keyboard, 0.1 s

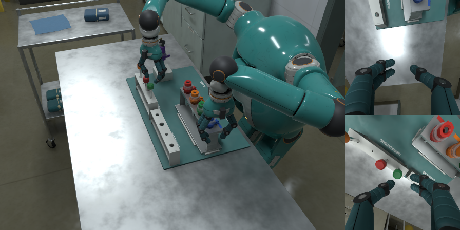R -81 732 1078, 0 100 -1, 85 -1 -53, 33, tips 0 -25 145, 12 24 147, -12 25 146. L 129 694 707, -1 100 0, 99 1 15, 32, tips 0 25 145, 12 -24 147, -12 -24 146. Base. Camera 945, 0 65 76, 100 0 0

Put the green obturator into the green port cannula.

R> a3 f3 w3 x1
